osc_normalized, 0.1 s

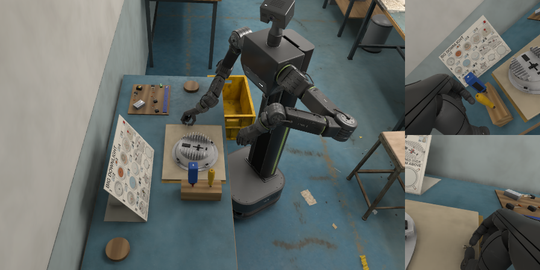R 438 -139 11, 41 32 -86, 70 -71 8, 0, tips 15 29 90, 16 46 92, 5 36 59, -9 34 52, -18 34 47. L 420 328 321, 0 0 -100, -91 42 0, 25, tips 13 -13 105, 13 -65 105, 5 -36 63, -8 -34 55, -18 -33 50. Base. Camera 1116 1035 1410, -38 -56 -74, -86 51 5

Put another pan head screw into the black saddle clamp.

[0.000, -0.002, 0.006, -0.035, 0.024, 0.094, 0.99, 0.000, 0.000, 0.000, 0.000, 0.000, 0.000, 0.000, 0.000, 0.000, 0.000, 0.000, 0.000, 0.000, 0.000, 0.000, 0.000, 0.000, 0.000, 0.000, 0.000, 0.000, 0.37, 0.000, 0.000, 0.000, 0.000, 0.000, 0.000, 0.000, 0.000, 0.000, 0.000, 0.000, 0.000, 0.000, 0.000, 0.000, 0.000, 0.000, 0.000]
